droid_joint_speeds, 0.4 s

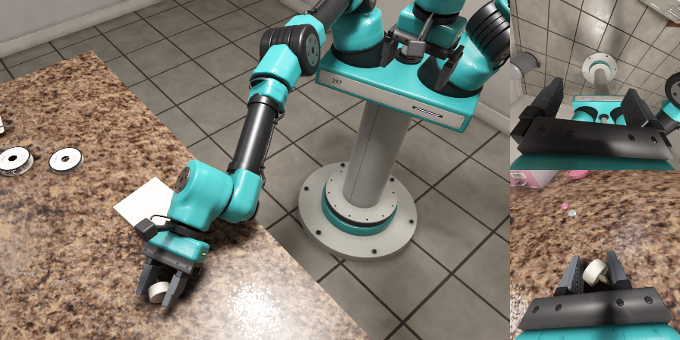R joints -6 79 35 -61 11 -137, 1031 -147 26, 88 9 -47, 10 -99 0, 39. L joints -32 22 102 -18 68 31, 525 77 241, 0 0 -100, -18 -98 0, 94. Camera 1206 132 680, -57 -32 -76, -50 87 1

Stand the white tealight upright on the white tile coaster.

[0.02, -0.09, 0.18, -0.48, -0.04, 0.49, 0.62, 0.00, 0.00, 0.00, 0.00, 0.00, 0.00, 0.00]
